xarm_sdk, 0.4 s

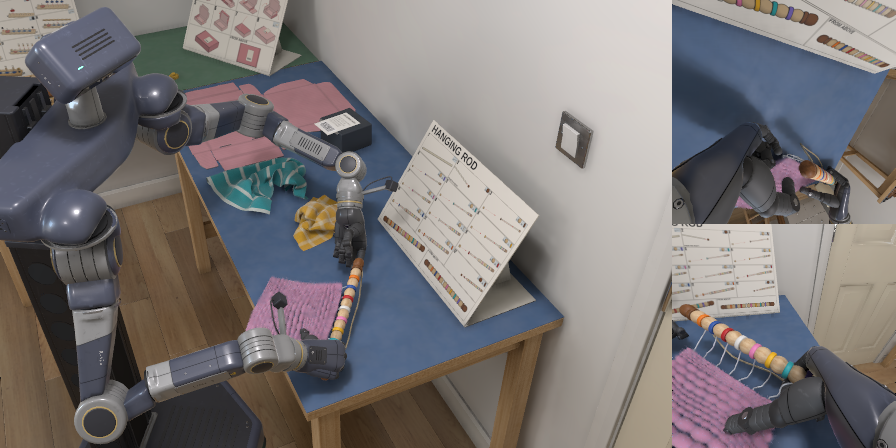R 485 -93 789, 1 59 -81, 100 3 4, 32, tips 60 -13 115, 24 34 91, 6 35 73, -8 38 60, -15 25 70. L 503 120 857, -9 -99 -9, -19 -7 98, 22, tips 17 -21 106, 17 -72 108, 7 -44 74, -10 -40 66, -22 -39 59. Base. Camera 642 -1078 1953, -11 77 -63, 99 12 -2
right.set_servo_cartesian([484.9, -92.8, 788.9, 177.2, -35.7, 93.6])
right.set_gripper_position(284)
right.move_thumb(59.7, -13.0, 115.2)
right.move_index(23.8, 33.6, 90.6)
right.move_middle(5.9, 34.6, 73.2)
right.move_ring(-8.5, 37.7, 60.5)
right.move_little(-14.8, 24.6, 69.9)
left.set_servo_cartesian([503.3, 120.5, 857.3, 95.2, -10.2, -6.2])
left.set_gripper_position(193)
left.move_thumb(16.6, -21.2, 106.5)
left.move_index(16.5, -72.3, 108.0)
left.move_middle(6.6, -43.6, 74.5)
left.move_ring(-9.5, -40.4, 66.0)
left.move_little(-21.6, -39.3, 59.4)
base.move(0.0, 0.0, 0.0)

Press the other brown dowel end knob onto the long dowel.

right.set_servo_cartesian([485.7, -93.1, 788.6, 177.2, -35.9, 93.6])
right.set_gripper_position(274)
right.move_thumb(59.6, -13.1, 115.9)
right.move_index(24.4, 31.1, 88.5)
right.move_middle(5.8, 34.4, 73.1)
right.move_ring(-8.5, 43.2, 60.2)
right.move_little(-13.5, 24.1, 68.2)
left.set_servo_cartesian([526.1, 110.6, 872.6, 93.1, -9.8, -15.1])
left.set_gripper_position(200)
left.move_thumb(16.6, -20.5, 106.5)
left.move_index(16.7, -72.1, 108.1)
left.move_middle(6.7, -43.2, 73.9)
left.move_ring(-9.6, -40.4, 65.7)
left.move_little(-21.2, -39.3, 58.7)
base.move(0.2, 0.1, 0.0)
